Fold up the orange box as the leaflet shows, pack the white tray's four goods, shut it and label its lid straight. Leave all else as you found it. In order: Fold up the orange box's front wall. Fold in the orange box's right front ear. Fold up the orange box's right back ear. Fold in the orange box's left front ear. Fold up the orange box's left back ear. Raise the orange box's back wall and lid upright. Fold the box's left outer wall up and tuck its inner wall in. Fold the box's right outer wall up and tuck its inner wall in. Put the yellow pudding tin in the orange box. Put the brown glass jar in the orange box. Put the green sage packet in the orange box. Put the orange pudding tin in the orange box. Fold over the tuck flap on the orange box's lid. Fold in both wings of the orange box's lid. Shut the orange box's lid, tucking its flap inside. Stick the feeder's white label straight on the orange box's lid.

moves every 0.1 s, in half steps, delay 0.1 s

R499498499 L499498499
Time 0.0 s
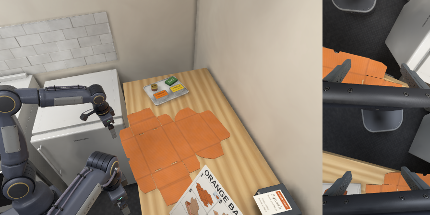C545 R449691326500600500446500584110e423616254 L421707418500600500446500584110e355622386

B503502499
R499500499 B510507496
B519515493
B529522490
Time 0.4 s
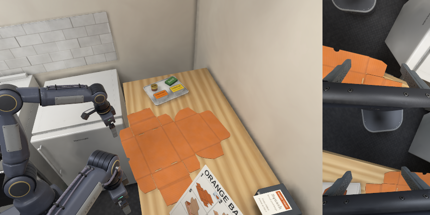C545 R450691328500600500446500584110e424616255 L423707420500600500446500584110e356622388

B537527487
B544531485
B550536482
B551537481
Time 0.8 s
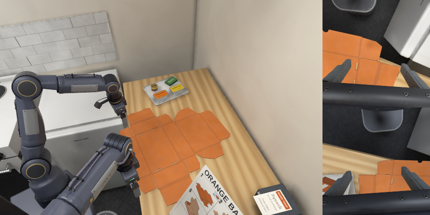C545 R460691347500600500450500587110e431616276 L438707440500600500450500587110e370622412

B551537481
B550536483
B547534484
B543531485
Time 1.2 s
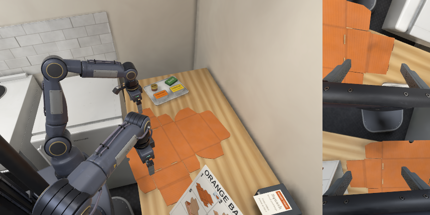C545 R471691364500600500455500589110e438616292 L454707459500600500455500589110e383622431

B536527487
B528521490
B518514493
B508506497
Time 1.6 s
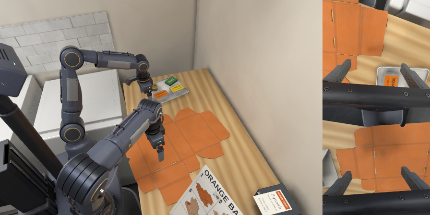C545 R480691377500600500458500591110e444616308 L466707473500600500458500591110e395622448

hold
hold
hold
hold
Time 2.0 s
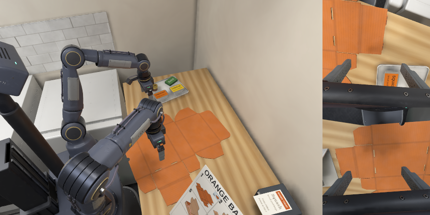C545 R480691377500600500458500591110e445616309 L466707472500600500458500591110e396621450

R487508498500484500460 L514510455500500500490
R472516494500468500460 L526520409500502500500
R469518492500464500460 L530524390
R470518493500462500460 L530524390500502500500
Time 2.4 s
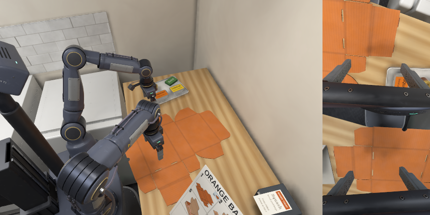C545 R476694377500600500442500582086e444616308 L471711458500600500459500591110e400621448

R469520494500462500460 L529524394
R469520494500464500460 L530526397498502499500
R469520494500464500460 L531528396
R469518494500464500460 L528536403500502500500
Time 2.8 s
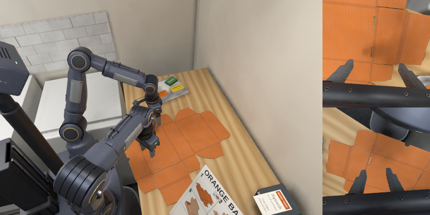C545 R471698376500600499424500565035e443616307 L477716438500600500460500592100e407622444

R469518494500464500472 L519560429
R469518494500462500500 L510580457
R468520496502462501500 L504568481
R469520494500462500500 L499544494
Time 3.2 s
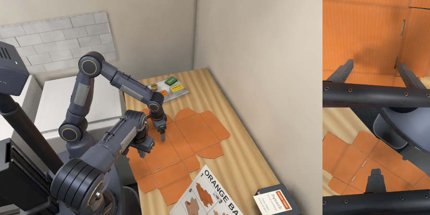C545 R465703375500600500409500541000e442616306 L481730424499600500460500592100e418625439

R469520494500464500500 L497526500
R466518495500464500500 L497522500
R468520496500462500500 L497524500
R471520496500462500500
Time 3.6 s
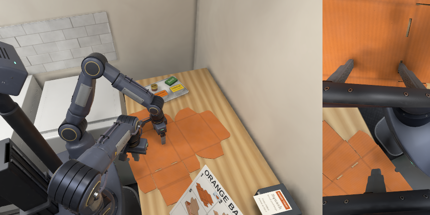C545 R458707374500600500401500514000e442616305 L482733424500600500460500592099e422627439

R472520497500464500500
R474518495500464500500
R475520496502462501500
R478522496502464501500
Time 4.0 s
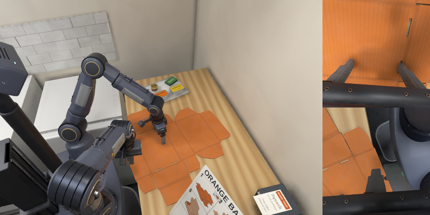C545 R452712373500600500401500486000e441616305 L482733424500600500460500592099e422627439

R480526497500464500500
R481534498500466500500
R484560498500480500500
R487582498
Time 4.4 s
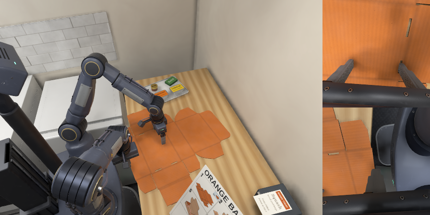C545 R447719372500600500408500461000e443616307 L482733424500600500460500592099e422627439

R491558498
hold
hold
R500498500
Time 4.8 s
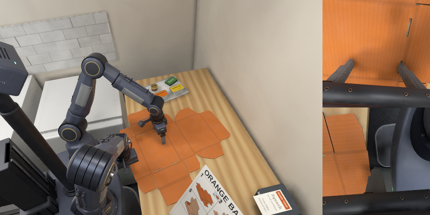C545 R446729372500600500408500460000e448616315 L482733424500600500460500592099e422627439

R500502500
R500518500 L497526500
R503532500
R512524504
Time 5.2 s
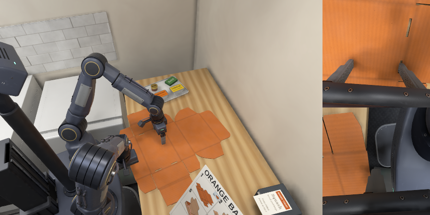C545 R446733372500600500408500461000e450616319 L482733424500600500460500592099e422627439

R521506508
R517494508
R511484506
R513474510
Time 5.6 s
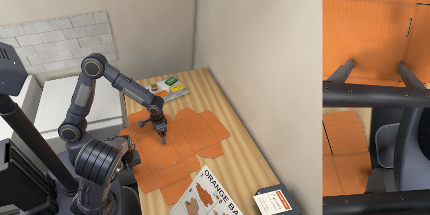C545 R448732372499600500408499461000e451617319 L482733424501600500460500592099e422627439

R516468509
R522460514
R527454518
R532456521
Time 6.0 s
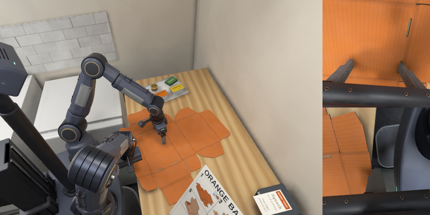C545 R450726372499600499408498461000e449616315 L482733424501600500459500591100e422627439

R538462523
R541470526
R545478527
R550488527
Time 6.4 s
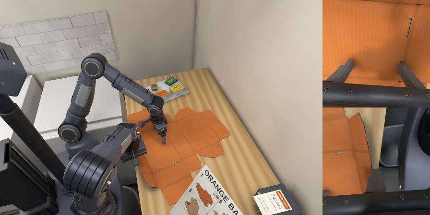C545 R457717376499600499408499460000e448616312 L482733424501600500459500591100e422627439

R553498530
R554516528
R552532527
R544526521
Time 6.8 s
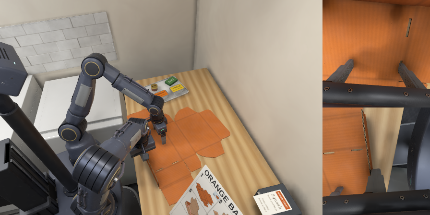C545 R467718380500600500408499460000e452617315 L482733424501600500459500591100e422627439

R535520517
R530522513
R527524510
R521530508
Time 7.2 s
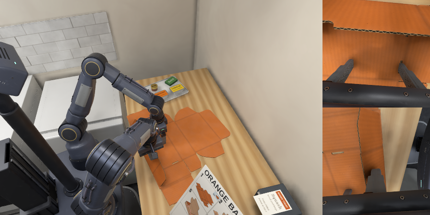C545 R474723384500600501408500461000e458619321 L482733424501600500459500591100e422627439

R518530506
R510524503
R504516501
R494496495499504502500
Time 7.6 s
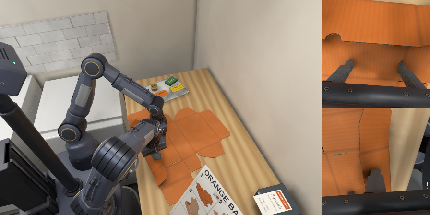C545 R477725385500600501408501460000e461621324 L482733424501600500459500591100e422627439

R478476489499510502500
R466470482500518500500
R461474478500526500500
R462484477498530499500
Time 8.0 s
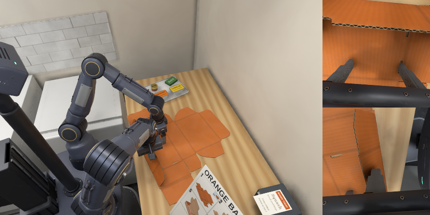C545 R471721382500600501405500469000e456619320 L482733424501600500459500591100e422627439

R463494472498532499500
R462504454499530502500
R462512434499530502500
R472520431500528500500
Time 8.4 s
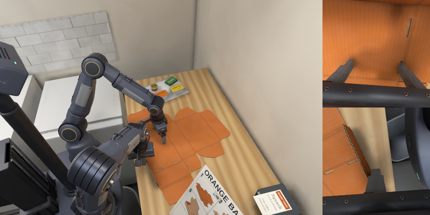C545 R464720374500600500400500492000e450617314 L482733424501600500459500591100e422627439

R481530436500530500500
R494538445500530500500
R501540453500528500500
R503526472500516500500
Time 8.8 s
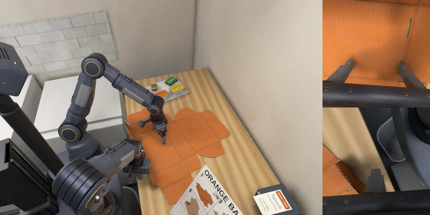C545 R460727361500600500401500515000e444616306 L482733424501600500459500591100e422627439

hold
hold
hold
R520504497499508502500
R541508496499514502500
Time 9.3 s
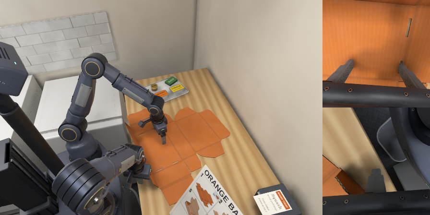C545 R461730359500600500402500519000e444616305 L482733424501600500459500591100e422627439

R549508495500516500500
R549508495500516500500
R558504503500524500500
R565502514500532500500
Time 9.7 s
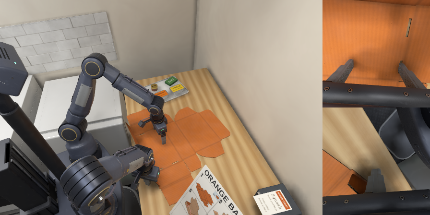C545 R472731357499600500405499532000e449617309 L482733424501600500459500591100e422627439

R562500531498536499500
R551500549498538499500
R535498564501538498500
R517498570501538498500
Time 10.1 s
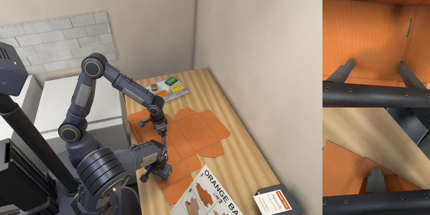C545 R483732363499600499415500553000e455619315 L482733424501600500459500591100e422627439

R491500571500536500500
R469500567500536500500
R453500552501536498500
R446500535501536498500
